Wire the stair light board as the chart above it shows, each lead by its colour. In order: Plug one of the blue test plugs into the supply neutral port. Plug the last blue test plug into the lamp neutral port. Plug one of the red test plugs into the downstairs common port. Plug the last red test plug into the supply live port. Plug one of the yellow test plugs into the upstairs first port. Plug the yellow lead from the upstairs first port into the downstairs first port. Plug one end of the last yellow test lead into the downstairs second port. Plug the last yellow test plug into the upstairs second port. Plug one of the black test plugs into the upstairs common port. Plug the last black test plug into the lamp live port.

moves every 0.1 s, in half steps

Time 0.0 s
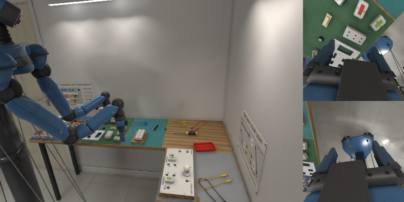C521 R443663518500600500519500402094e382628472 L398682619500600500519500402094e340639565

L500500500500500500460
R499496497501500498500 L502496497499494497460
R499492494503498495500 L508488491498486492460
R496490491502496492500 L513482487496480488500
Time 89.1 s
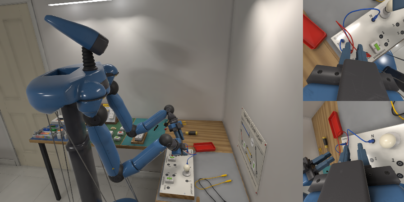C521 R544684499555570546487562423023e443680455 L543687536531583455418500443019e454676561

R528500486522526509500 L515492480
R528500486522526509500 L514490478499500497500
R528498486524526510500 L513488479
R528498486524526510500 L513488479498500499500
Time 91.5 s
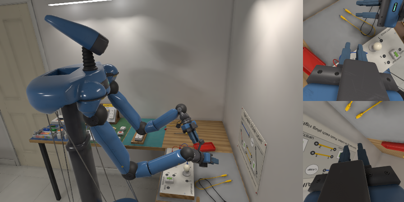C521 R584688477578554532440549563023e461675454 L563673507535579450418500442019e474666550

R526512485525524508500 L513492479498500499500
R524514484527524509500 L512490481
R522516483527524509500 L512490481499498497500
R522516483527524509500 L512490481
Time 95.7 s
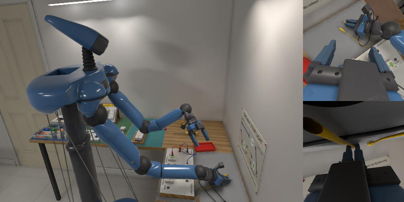C521 R602716470580554526469500595010e478667453 L570668496537577449419500441089e480661545

R501440498498498499500
R500416500492494494500 L496500498501498498500
R499402502486488488500 L493500497
R496400500478484484500 L492500494
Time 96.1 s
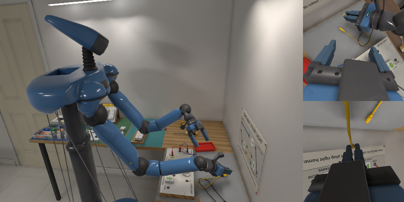C521 R602697470582551527463510592010e475669453 L569668496538577449420501441089e479661545

R494402500475482483500 L492500494500498500500
R493406501475482483500 L492500494
R492406503475482483500 L492500494501498498500
R490406504473482482500 L492500492499498497500
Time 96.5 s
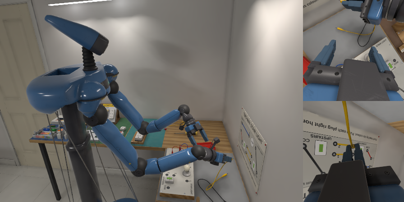C521 R601676471584546529454533582010e474669453 L567668494540577450420501439089e478662544

R487404505474484480500 L493500491498498499500
R485402509474484480500 L493500491500498500500
R486402512473484482500 L494500489
R486400512475484483500 L495500487500498500500
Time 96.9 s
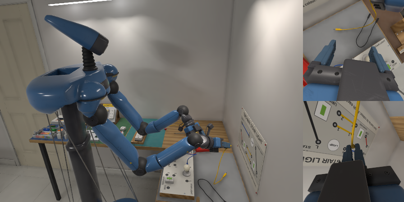C521 R597654472587540530451556567010e475668453 L566668492540577450421501438089e476663543

R484400513475484481500 L496500488
R483398515474484480500 L496500488500498500500
R481398514473484482500 L496500488500498500500
R479400513473486482500 L496500488500498500500
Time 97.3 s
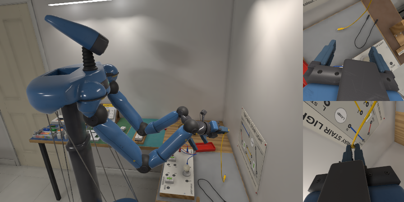C521 R593632475588534533454575547010e480665454 L565668489541577451422501437089e476663542

R479402513471486481500 L496500488500498500500
R478402512471486481500 L497500486
R478404512474488480500 L499500487500498500500
R478408512474488480500 L499500487
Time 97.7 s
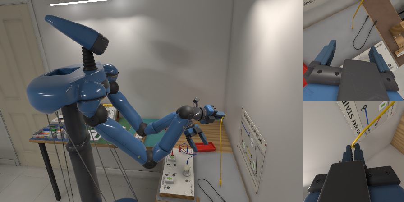C521 R588610478589528535462589525010e488659455 L565669486542577451423501436089e476663540

R478410512472488480500 L499500487
R476410512472490478500 L499500487500498500500
R476416512474492478500 L498500488
R478426512477492482500 L500500489499500502500
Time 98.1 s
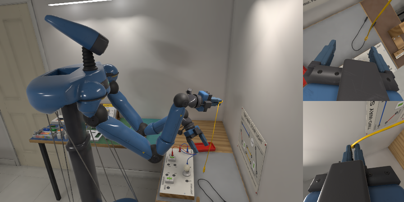C521 R583591481591521537477597503010e495652456 L565669483542577452424501435089e475663539

R480434511481492483500 L500500489499500502500
R484448508485494485500 L499500491
R487462505489496489500 L500500494
R492478503494498493500
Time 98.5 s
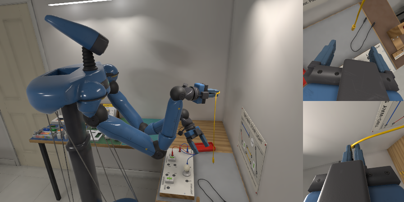C521 R580581482591516539486599492010e499647457 L565669482541577452424500435089e476662538

hold
hold
hold
hold
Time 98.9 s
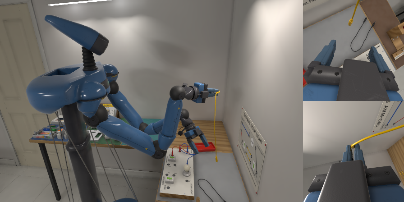C521 R580581482591516539487599492010e500647458 L565669482541577452424500435089e476662538

hold
hold
hold
hold
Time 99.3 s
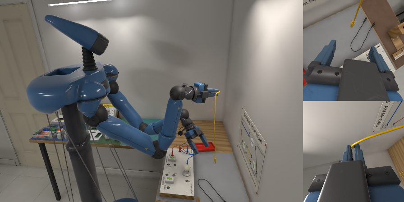C521 R580581482591516539487599492010e500647458 L565669482541577452424500435089e476662538

hold
hold
hold
hold
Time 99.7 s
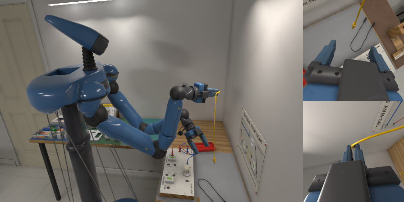C521 R580581482591516539487599492010e500647458 L565669482541577452424500435089e476662538

hold
hold
hold
hold
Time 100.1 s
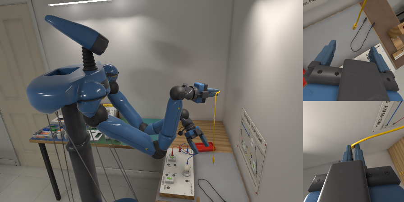C521 R580581482591516539487599492010e500647458 L565669482541577452424500435089e476662538

hold
hold
hold
hold
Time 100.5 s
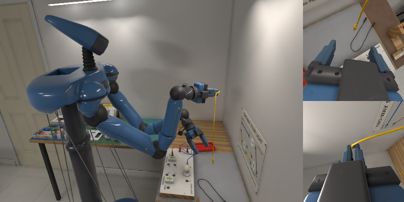C521 R580581482591516539487599492010e500647458 L565669482541577452424500435089e476662538

hold
hold
hold
hold
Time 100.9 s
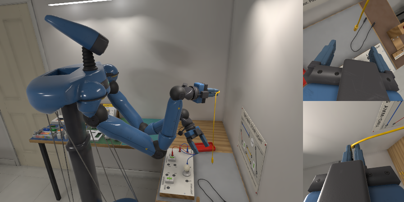C521 R580581482591516539487599492010e500647458 L565669482541577452424500435089e476662538

hold
hold
hold
hold
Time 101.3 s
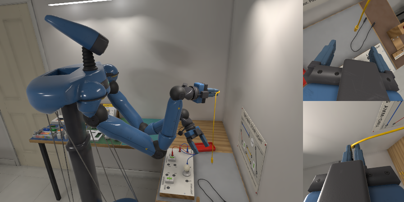C521 R580581482591516539487599492010e500647458 L565669482541577452424500435089e476662538

hold
hold
L508508486501498503460
L520516472505498504460
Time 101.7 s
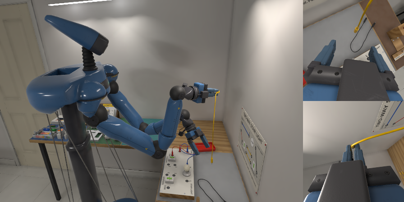C521 R580581483591516539487599492010e500647458 L566670480541578452424500435089e477661537

L528522464505500504460
L532524459505500504500
L534526456503500503460
L533524457504500502500
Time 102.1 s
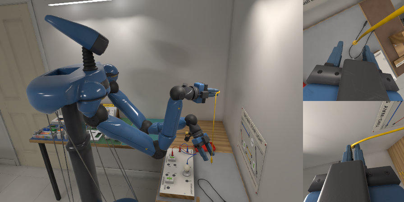C521 R580581482591516539487599492010e500647458 L574676470538581455424499435049e482654531

L528522464506500502500
L523516471505500504500
L513508484
hold
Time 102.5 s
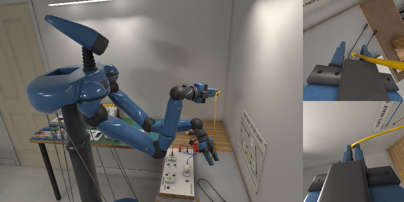C521 R580581482591516539487599492010e500647458 L578679465536583457424500435042e487647527

hold
hold
hold
hold
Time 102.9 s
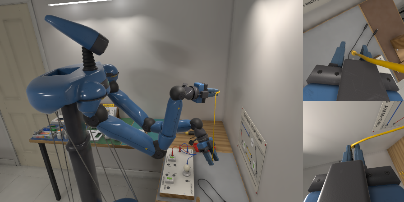C521 R580581482591516539487599492010e500647458 L578679465536583457424500435042e487647527

hold
L495496502
L491492507
L487492510
